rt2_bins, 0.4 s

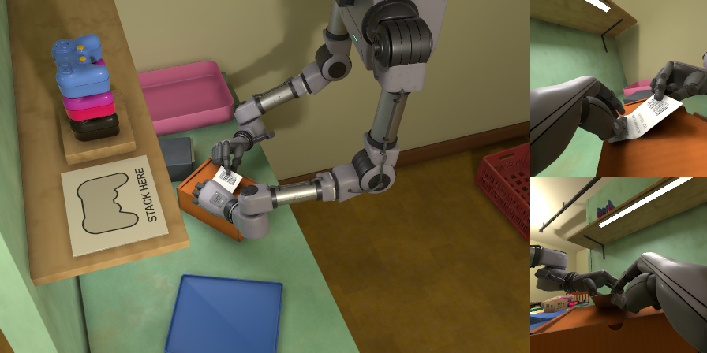R 399 28 118, 23 93 -29, 68 6 74, 0, tips 15 41 124, 21 52 125, 5 44 68, -12 41 60, -27 38 55. L 457 87 102, 15 -65 -74, -67 48 -56, 6, tips 19 -42 121, 22 -62 125, 5 -63 125, -12 -63 122, -32 -64 110. Base. Camera 524 1257 1382, -13 -68 -72, -98 18 1

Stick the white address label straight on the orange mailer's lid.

0 128 128 128 128 128 128 255 127 126 129 128 130 129 128 128 128 128 128 128 128 128 128 128 128 129 128 128 128 178 126 135 129 128 128 128 128 128 128 128 129 128 128 128 128 128 128 128
